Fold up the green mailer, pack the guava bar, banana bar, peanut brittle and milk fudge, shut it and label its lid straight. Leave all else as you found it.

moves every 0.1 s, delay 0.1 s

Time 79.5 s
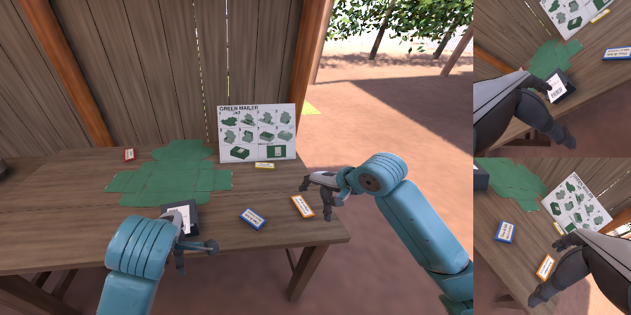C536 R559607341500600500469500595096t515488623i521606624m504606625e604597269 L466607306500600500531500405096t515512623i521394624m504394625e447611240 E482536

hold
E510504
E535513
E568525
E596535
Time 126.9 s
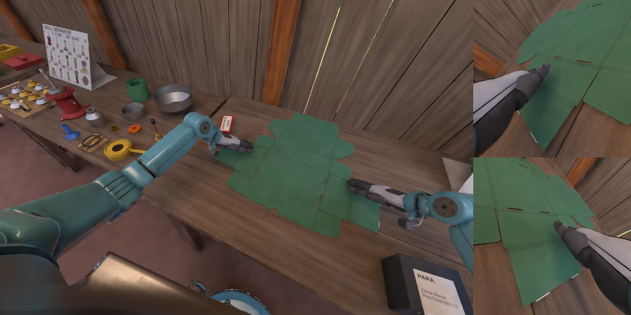C550 R603638311492599491486507599030t555604574i527643597m504654601e609591220 L495638363501599488421493439029t555396574i527357597m505346601e431592299 E520550

Rm503497503 Lm499505506 B464502530
Rm503498503 B457503535
Rm502498502 Lm499506507 B460503533
Lm500505506 B472502523
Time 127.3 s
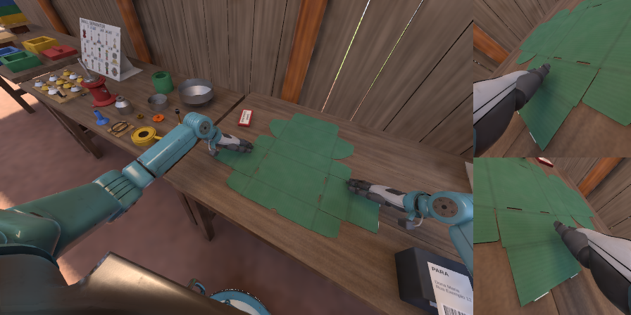C550 R603638311492599491485507599030t555604574i527643597m505654602e610591222 L495637363501599488421494439029t555396574i527357597m504347602e433593302 E520550

Rm501497503 B489501510
Rm501499501 Lm500504504
Rm501499501
hold
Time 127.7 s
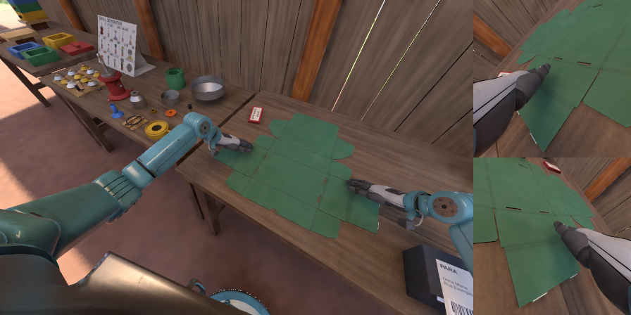C550 R603638311492599491485507599029t555604574i527643597m506653603e609591220 L495637363501599489421494439029t555396574i527357597m504348604e430593299 E520550

Rm499499501
Lm500502502
hold
Rm498499501 Lm500501502
hold
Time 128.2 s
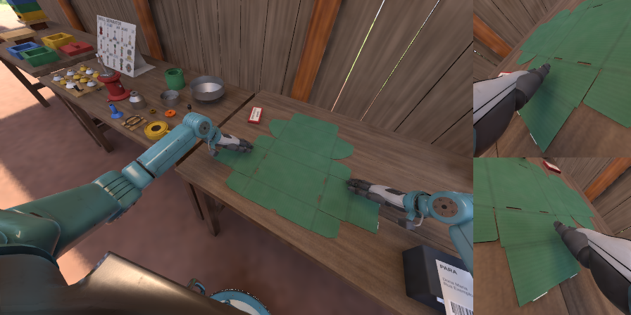C550 R603638311492599491485507599029t555604574i527643597m506653602e609591221 L495637363501599489421494439029t555396574i527357597m504348603e430593299 E520550

Lm500502502
R500500500500500500500 L500500500500500500500m500501501
R500499501498500500500 L500497500
R499497502495501499500m499499501 L500492501m500502501
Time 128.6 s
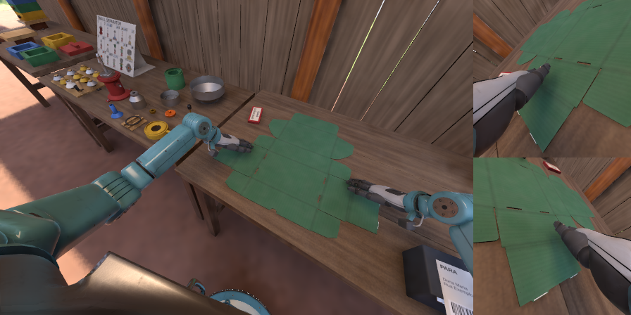C550 R603638311492599492485507599029t555604574i527643597m505653602e609591220 L494637362502599489421495439029t555396574i527357597m504347603e430593298 E520550

R499496502493502499500 L502487508497501505500m500501500
R499495502493502499500m499499501 L504486519494503511500m500499498
R499496502493502499500 L506486526491505514500
R499496502493502498500m499499502 L506486528491505515500m500498499
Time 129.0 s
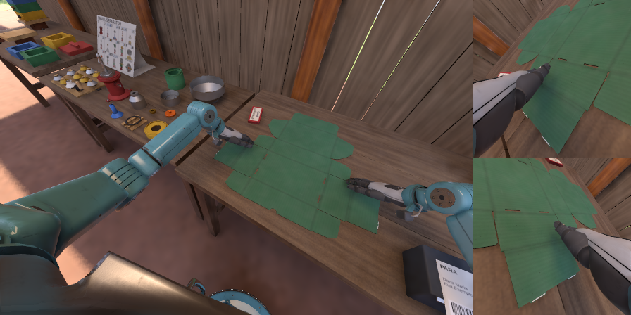C550 R603635312493598483487516598029t555604574i527643597m504653602e609590224 L495632367491598483420483442029t555396574i527357597m504348603e435588304 E520550

R499496501492502498500 L504491520494504512500
R499496501492502499500m499499502 L501500509
R499496502492502499500m499499501 L499508502
R498496502492502499500m498500500 L500510501500500500500
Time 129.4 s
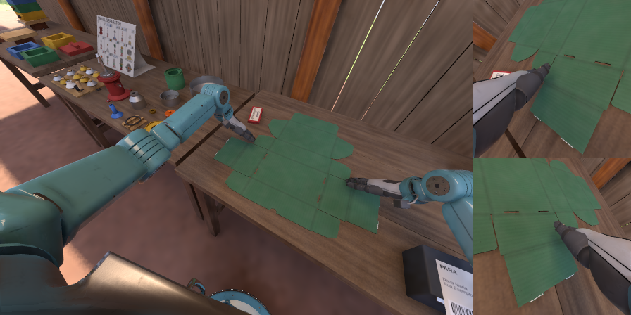C550 R602633312494597475490524597030t555604574i527643597m505654601e609588230 L496629374477595476421468448029t555396574i527357597m504346602e449575314 E520550

R498498501494502499500m498499501 L502508496
R497500499 L503504488m500499499
R494501496m499499501 L499503485m500499499
R491502492 L495502487m501500500
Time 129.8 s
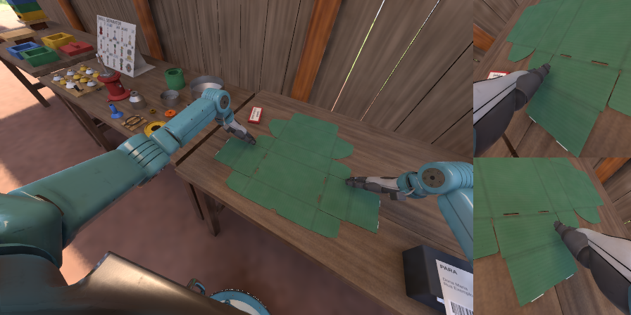C550 R601632312495595469493530595030t555604574i527643597m503655600e608587233 L497632372478595477421469448030t555396574i527357597m504344600e448577313 E520550

R488502488498501500500m501498502 L490501489
R486501485m502496504 L487501487499501500500m501502502
R483501482m503495505 L484501485m501502502
R479502478499500501500m503494506 L482501482499501501500m501503503
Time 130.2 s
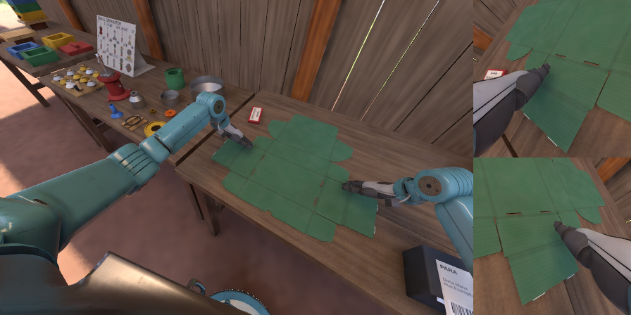C550 R597632308495595469494531595031t555604574i527643597m502656599e608589229 L493632367478595477420469448031t555396574i527357597m504344599e441582310 E520550

R475502474499501501500m503496505 L479502480499502501500m501503502
R473502471498501500500 L476502477m501502501
R471502470498501500500m503497504 L475502476m501502501
R471502470498501501500m503495506 L475503475498502501500m501502500
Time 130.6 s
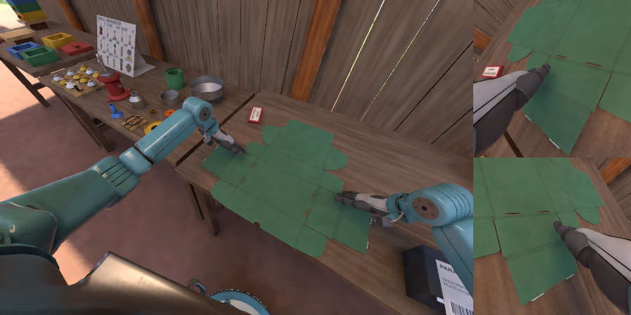C550 R586632296495595470496530595030t555604574i527643597m504655600e608592221 L484632358478595478419470449029t555396574i527357597m504347603e430587305 E520550

R473502471498501501500 L476503477m500501498
R475502474m502494507 L478502478498502502500m501500498
R477502477498500500500m502494506 L480502481m501502499
R480502479m502494506 L483502484499501501500
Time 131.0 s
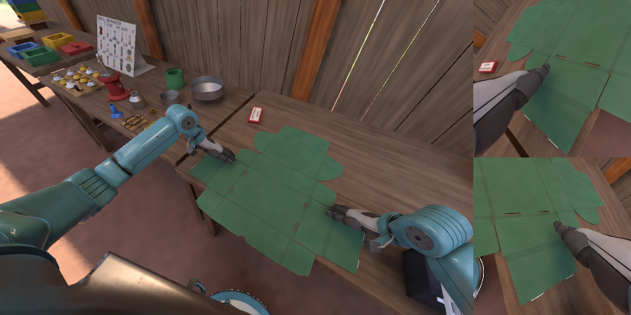C550 R576632286494595470498530595030t555604574i527643597m504654601e607594212 L475632349477595479418470451030t555396574i527357597m504346599e418589298 E520550

R484502483497500501500 L487501487499501501500
R487502486497500501500 L489501490m501502503
R491502490m502495506 L493501493m500502504
R495503494
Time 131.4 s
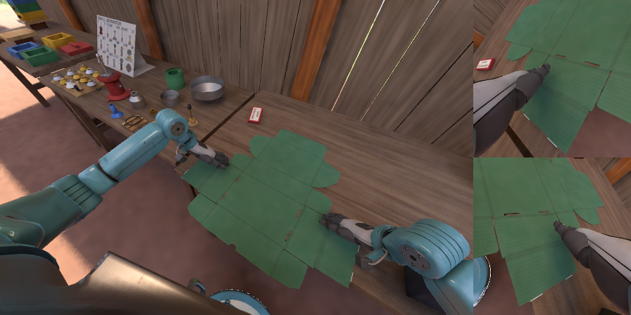C550 R569632279493595470499530595029t555604574i527643597m504653602e606595208 L469632343477595479418469452030t555396574i527357597m505345597e411589293 E520550

L499501499m500503505
hold
Lm501504505
Lm501504505
L498501498m501504506
L497501496
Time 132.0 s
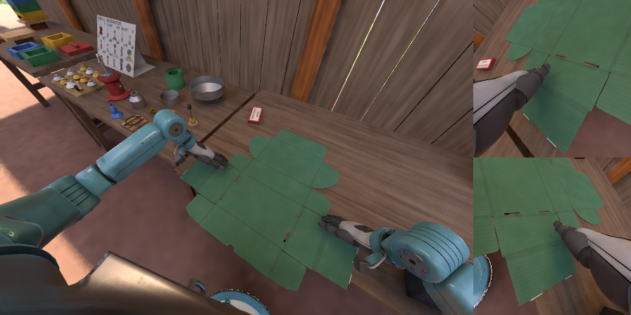C550 R569632278493595470499530595030t555604574i527643597m505654602e605595207 L468632343477595479418469452030t555396574i527357597m504345599e410589293 E520550

L496502495m501505506
L497502496m501506507
Rm501495505 L498502497
R499500499 L499500499m500506507
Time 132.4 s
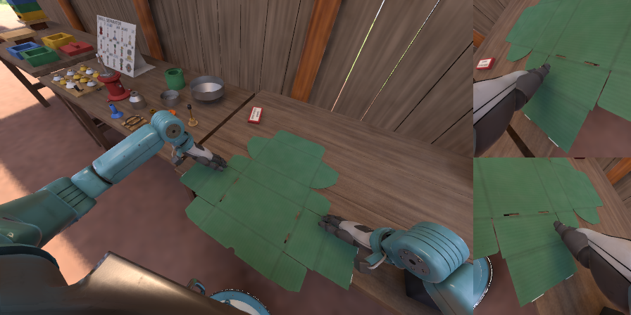C550 R569632278493595470499530595030t555604574i527643597m505654602e606595207 L467632341477595479418469452030t555396574i527357597m505346600e408589292 E520550

R499489499 L499489499
R503481502499498501500m501495505 L501481498501502500500m500505506
R515487513503491503500m500500499 L506487492509508494500m500500501
R527499523507484505500m499504496 L511499485516513488500m500497496
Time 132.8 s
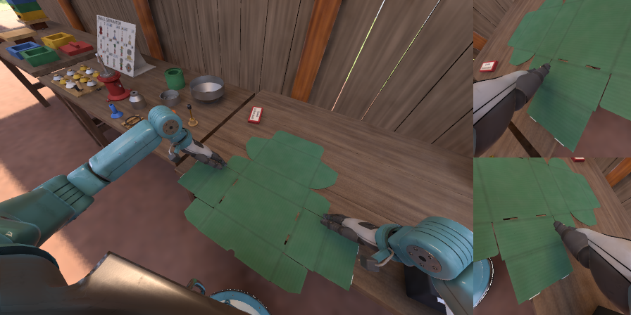C550 R569627279493595470496530595027t556604574i527643597m506649607e607594209 L468627340478596482416471453027t555396574i527357597m505351607e407588292 E520550

R533505528510481506500 L513506481519516485500m500496496
R534505529511480507500m499503497 L512507481521517484500
R534505529511480507500 L512507481521517484500m500497496
R534506529511481506500 L512508482520516484500
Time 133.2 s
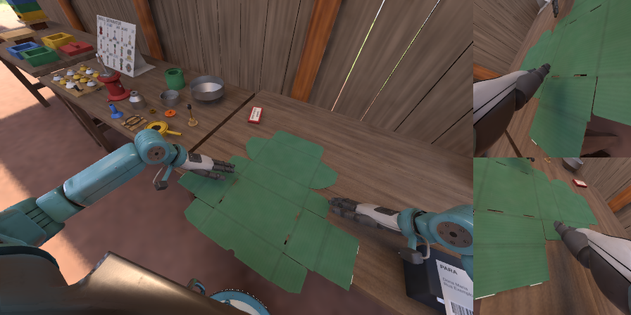C550 R581628290492597479471518594029t556604574i527643597m505653603e612589209 L473629335495599509405498468029t555396574i527357597m505348604e397589279 E520550

R534507529512481506500 L512509482520516484500m500498497
R532506528511481506500 L512509483520516484500m500497497
R528505524509483504500 L510507486518514487500
R523505520508486503500 L508506489515512489500
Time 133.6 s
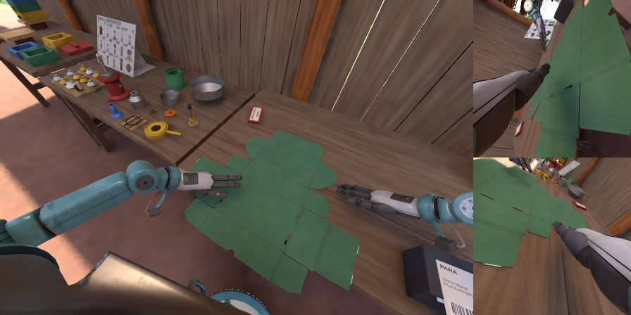C550 R595631302486599492445499583029t556604574i527643597m505653602e613587217 L479632328523591535404526495028t555396574i527357597m505348604e389587267 E520550

R521506518507487503500 L507507490513510490500m500498498
R521512517506488503500 L506516492512509491500m500500499
R520518516506489503500 L507524492512509492500m500501501e524534467
R516518513505491503500 L506525493510508492500e531538463
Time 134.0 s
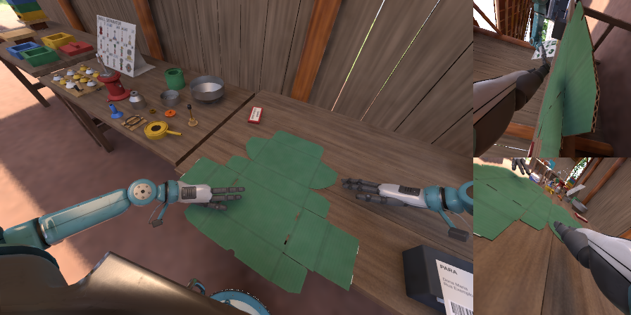C550 R605635312480598500429486569029t556604574i527643597m505653602e611585230 L483637323544576548410540518029t555396574i527357597m505347603e388586264 E520550

R509510507503495501500 L503519495m500501500e523524477
R503504502 L501514498502501499500e512510492
L500512499m500501500
L501512500t500500501m500496495
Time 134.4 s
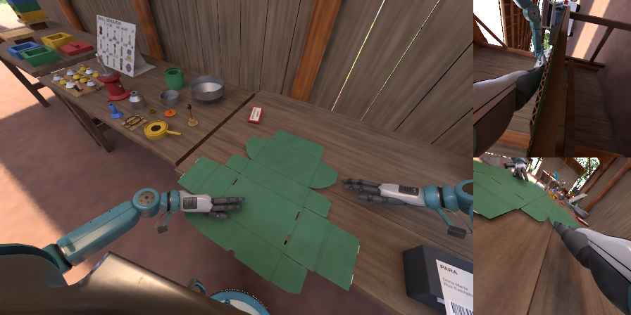C550 R608638314478598502425482563029t556604574i527643597m505653602e609583239 L485643322551570550414544526027t554395574i527357597m505351607e398597254 E520550

L501512501
L500510500t503502501
L500506500
L500504500501500501500t505503502m500497495
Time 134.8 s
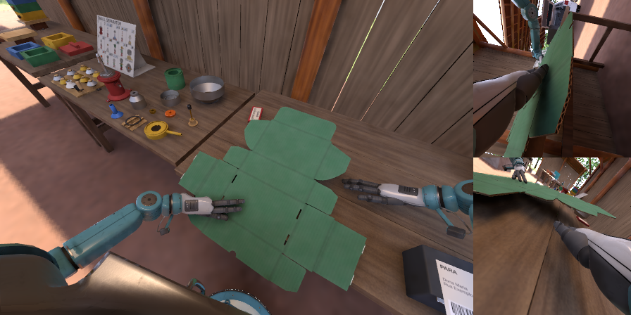C550 R608638315479598502425482563029t556604574i527643597m505653602e609583239 L485648322551570550414545526026t552394573i526356596m504349606e400599253 E520550

Lt504502502m501497495
Lm501497495
Lt506503502m501497495
R499500501 Li501501501m502497495
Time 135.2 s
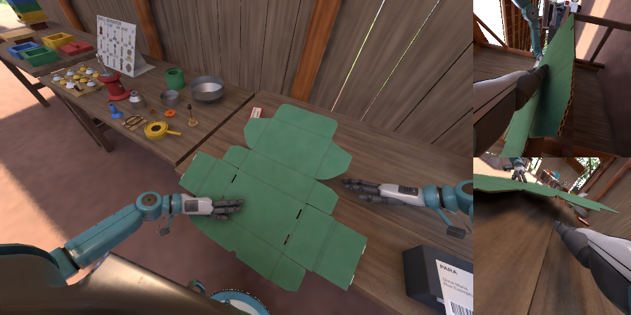C550 R608638314479598502425482564029t556604574i527643597m505653602e609583239 L485648322552570550414545526027t552395574i526356596m503348604e401600253 E520550

R490502507 Lm502498495
R478504514500499501500 Lt506503501i501502502m502498495
R470506519501498502500
R469506520502499503500 Lm499500500
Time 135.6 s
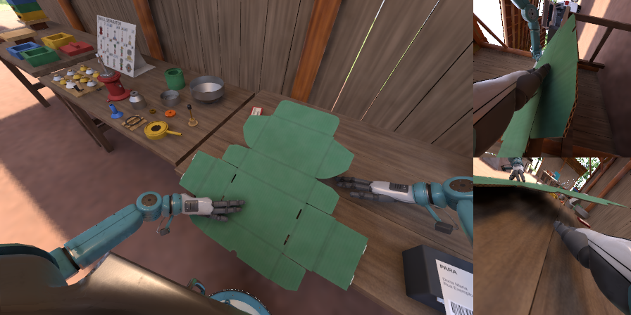C550 R604639317478598502425482563029t556604574i527643597m505653602e607584241 L485648322551570550414545526030t555396575i526356595m505346601e401600253 E520550

R470508520505499505500 Lt505503501m499503504
R472510519508499508500 Li502503503m499503504
R473511519510500510500 Lt503502501i502503504m500501502
R472510519511501510500 Lt502501501
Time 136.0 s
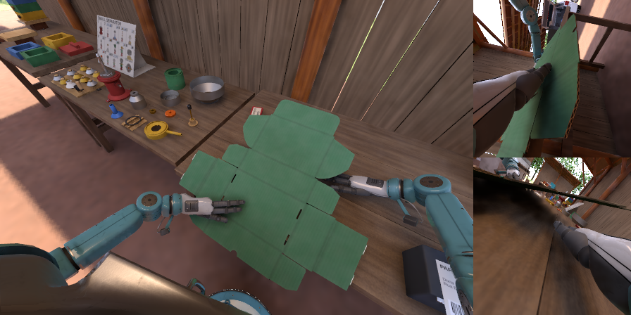C550 R590643327469595510426469560029t556604574i527643597m505653602e600586247 L485648322552570550414545526030t558397575i526356596m505347602e401600253 E520550

R471508520510501508500 Lm500501502
R470506520508501506500 L500501501t501501501m500500501
R470505519506501505500 L503492497497497502500
R470504518505501504500 L507481492492493503500t500501501m500499500
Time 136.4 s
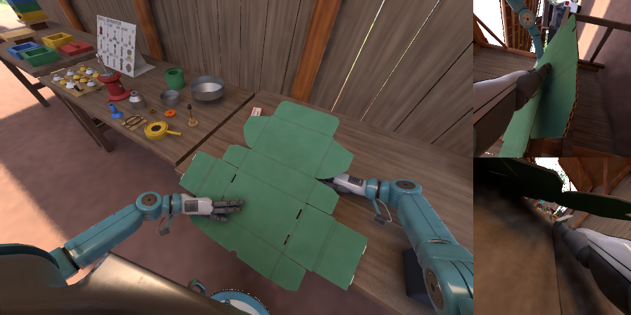C550 R577646335459588522431454556029t556604574i527643597m505653602e591587255 L485648322551570550414545525030t558397575i527356597m505347602e401599253 E520550

R479502513503500502500 L512480489488491502500t499500500i501501501e476478520
L515489490486491501500t498499500i499499498m500499499
L516495491484492500500t498499499i499498498m500500499e494491521
L519496490482491500500t498499499m500500499e510509500
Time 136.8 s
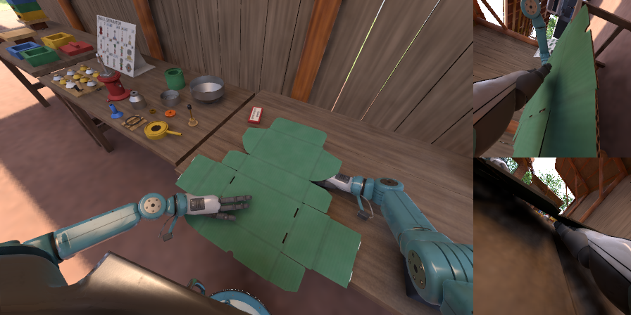C550 R569647340456586526433450554029t556604574i527643597m505653602e586584261 L490642317543580542411545506030t557397575i528358598m505347603e393592260 E520550

L524495489478488500500e528527478
L526496489474485501500
L526498489472484502500i500499499
R500500500 L522501490475486502500
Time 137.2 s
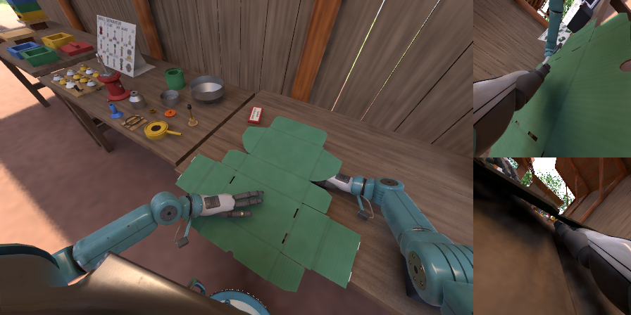C550 R569646340456586526432450554029t556604574i527643597m505653602e586584260 L500641312538590520413542475030t555396574i527356597m505347602e403601255 E520550

L512509494486491501500
L501518497495497500500i500499499
L496523498
L496524498
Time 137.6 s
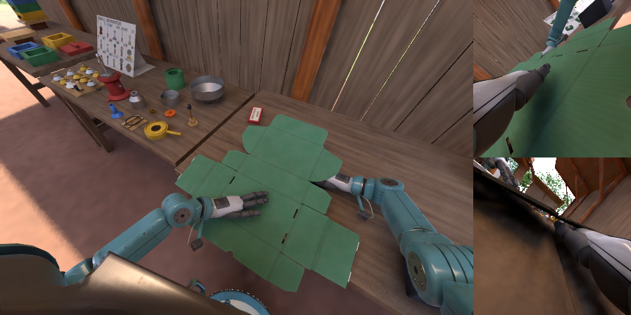C550 R569647340456586526432450554029t556604574i527643597m505653602e586584260 L504644309535593507416535459031t555396574i527355596m505346600e413607249 E520550

L496525498m499502503
L495524498i499501502m499506508
L495517498i499503503m499508510
Lt502501501i499505506
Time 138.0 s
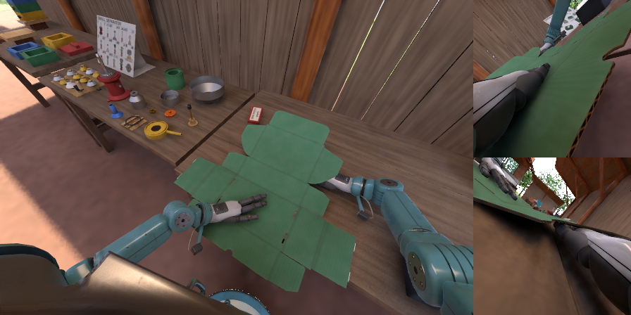C550 R569647340456586526432450554030t556603575i527643597m505653602e586584260 L503652309538592509417538460035t556396573i528351590m505340593e412606250 E520550

Rt500501499 Lm499509512
Lt502501502i499508509m499511514
Rt500501498 Lt499501503i498509510m499512515
R492496504501500502500t501501498 Li498509511
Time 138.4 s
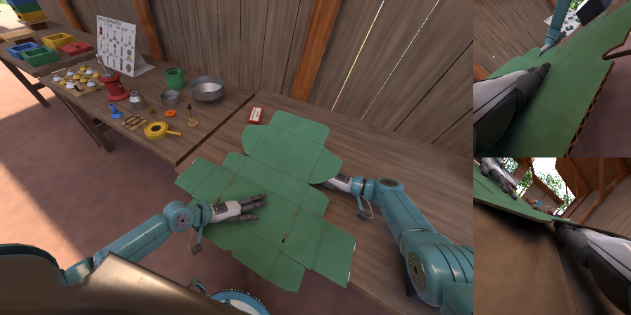C550 R569647340456586526432450554030t556603575i527643597m505653602e585584260 L503652309538592509417538460035t557396573i528352590m505340593e411606250 E520550

R481493508502500504500 L496512497i498509511m499513515
R473491510502500505500t500501498 Lt497500502i498510511m499514516
R471491510501500505500 Li499510511m499515516
R473490503502500503500 Li499510511m499515516
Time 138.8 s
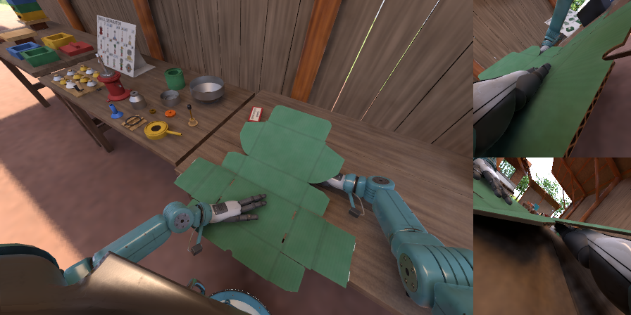C550 R563644342453584528435446553029t554604575i527643597m505653602e583586260 L504651309539591509417540460034t557396574i527353592m504342596e411606250 E520550

R476488494503500501500t503500498 Li499510511m499515516
R480488483504500497500 L495513497i499510512m499516516
R482490475504499494500e507527455 Lt498500501i499509510m499516517
R484491471504498489500t506498499 Li499510511m499517517
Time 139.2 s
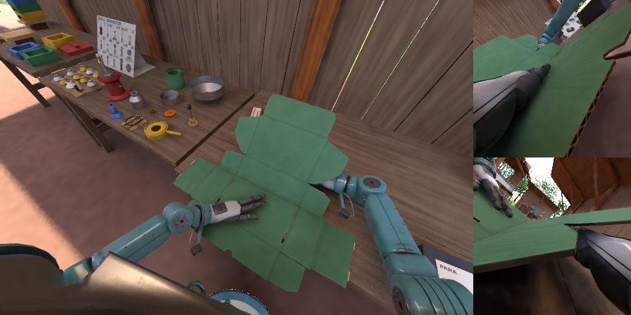C550 R553639341452582531435443551028t551606574i527643597m505653602e581596250 L504651309540591510418540460033t556396575i527354594m504343597e411606250 E520550

R485491469505497484500t508498499 Li499511511
R485495468506495478500t509497501 Li498511512m499518518
R485497469507493473500 Li498512512
R489500478505494479500t509496500 Li498512512m499519518
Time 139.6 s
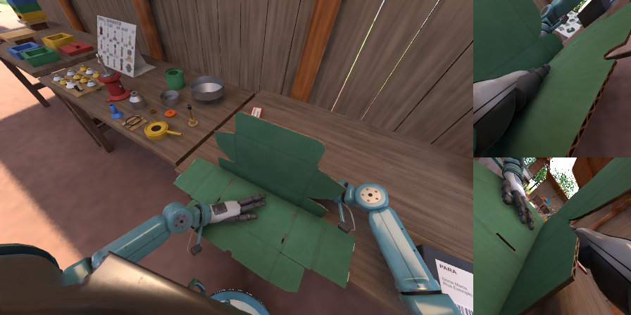C550 R547635328473590536420459544027t552606573i527643597m505653602e586602234 L504651309540591510418541460032t554396575i527355595m504344598e411605251 E520550

R495502490t511495500 Lt500500499i498512512m499520519
R503502506499500506500t510495501 Lt501500499i498512512
R510503518496504519500t508496501 Lm499520519
R514505529495505524500 Li498512512m499521519
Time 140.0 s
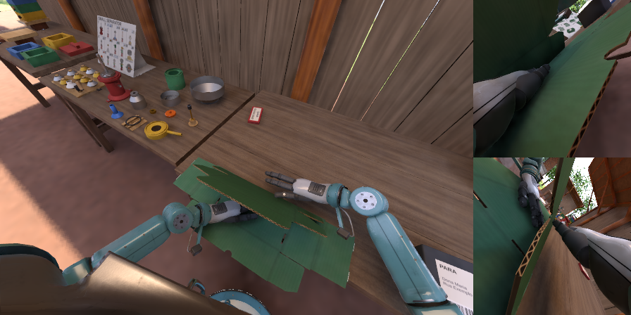C550 R546636325481591537415465540030t559603573i527643597m505653602e589603230 L504651309541591511418541460031t554396575i527356596m504345599e411605251 E520550

R515510534494504522500t502499501 Lm499522520
R515511533495503518500t500500501 Li498512512
R513510527496502510500t495502500 Lm499522520
R512509521496501504500t494503500 Lm499522520
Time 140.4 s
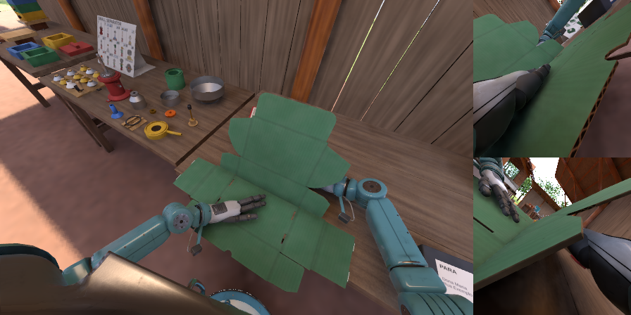C550 R552639338453582531434443549032t562601575i527643597m505653602e583599244 L504651309541591511418542460030t555396575i527356597m505345600e410605250 E520550

R512509519496501502500t495502500 Lm499523520
R511508517497501502500 Li498512511
R506506510t498501500
R502503504
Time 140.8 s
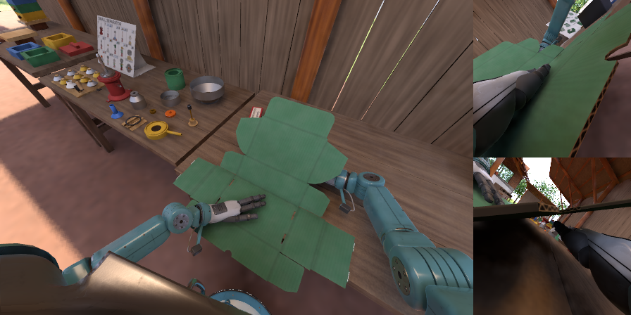C550 R555641345450582529437443552030t556603575i527643597m505653602e580588260 L504651309541590511418542460030t555396575i527357597m505346601e410605250 E520550

Lm499523520
Li497511511
Rt501500500 Lm499524520
hold
Rt501500500 Li497511510
R501502501t499500500
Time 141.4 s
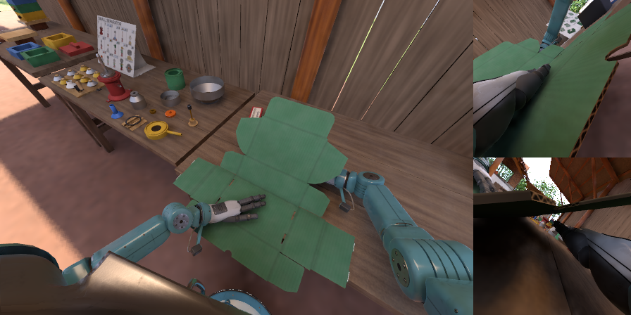C550 R556642346450582528437443552030t556604575i527643597m505653602e580585263 L504651309541590511418542460030t555396575i527357598m505346601e410605251 E520550

hold
Rt499500500
Li497510509m499524520
hold
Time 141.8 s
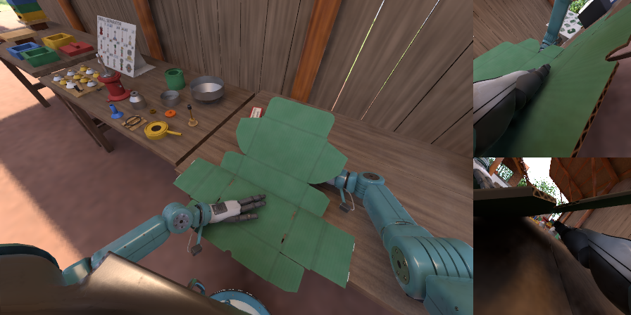C550 R556642346450582528437443552030t555604574i527643597m505653602e580584263 L504651310541590511418542460029t555396575i527357597m504346601e410605251 E520550

Lm499525520
R507501498499500499500 Li498510510
R518500490498500497500
R525500484498499495500
R527500482498499495500 Li497509509
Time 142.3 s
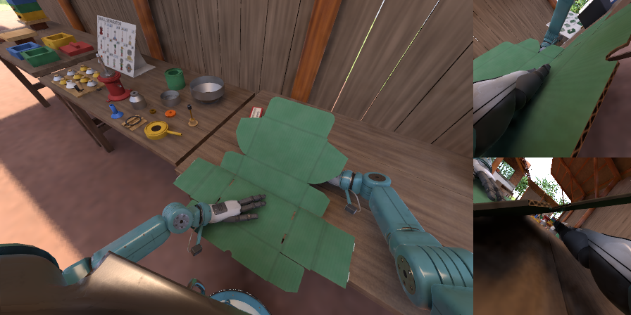C550 R560642344452583527435445553030t555604574i527643597m505653602e582587260 L504651309541590511418542461029t555396575i527357598m504346601e411605250 E520550

R527500483497499495500
R527500483497499495500 L495517497
R527499483497499495500
R527498483497499495500 Li498508509
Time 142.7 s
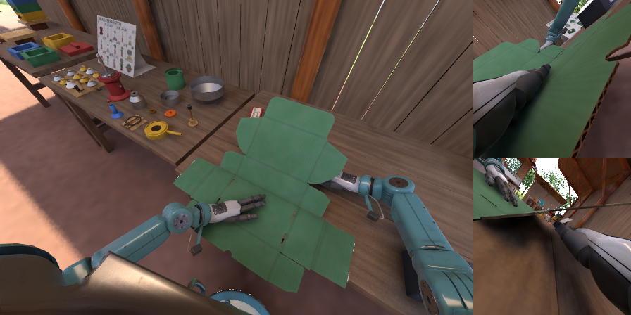C550 R573642335459588523430453554030t555604574i527643597m505653602e590590251 L504651310541590511418542461029t555396575i527357598m504346601e410605251 E520550

R527496484496499494500 Li498508508
R527492486493499492500
R526488487491498490500
R525486487491498490500
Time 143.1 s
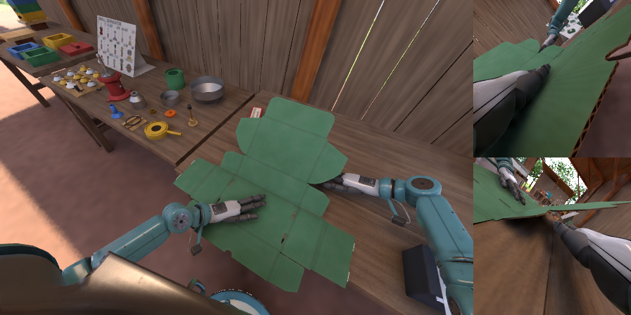C550 R583640329466593517426463556030t555604574i527643597m505653602e597590245 L504651310541590511418542461030t555396575i527357598m504346601e410605251 E520550

R528488481492499492500 Lm499526520
R535490472495499494500
R535492462498499495500e525496465
R527492456499499496500e524498456
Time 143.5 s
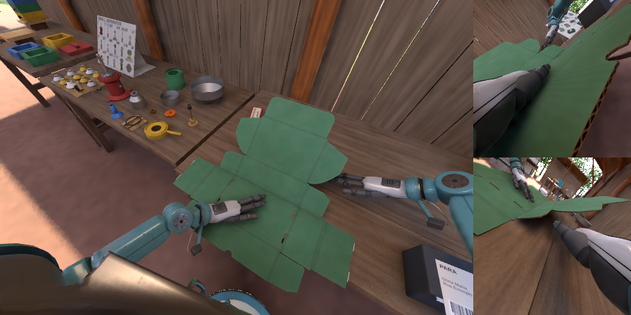C550 R596635320478597506421478557030t555604574i527643597m505653602e605586240 L504651309541590511418542461029t555396575i527357598m504346601e410605251 E520550

R509495452e519501449 Li497507507m499526521
R488497452499499499500
R474498452499499499500
R469497452499499499500
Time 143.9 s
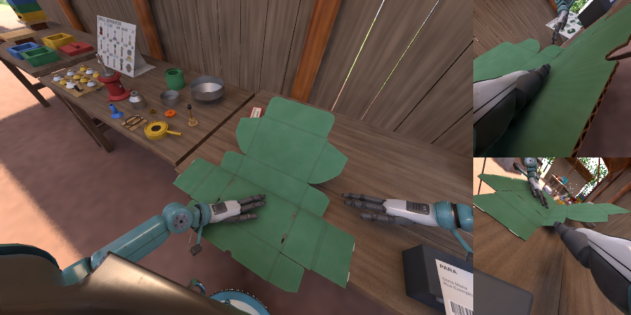C550 R600632297483598505419483556030t555604574i527643597m505653602e614586218 L504650309541590511418542461030t555396575i527357597m504346601e410605251 E520550

R469498451499499499500 L494508498495500508500
R469498451 L493492499495499508500e508504490
R466500469 L486480496497499506500m499526521e497498489
R461503499501498502500 L476474489499503503500i500502501m499523517e477487493
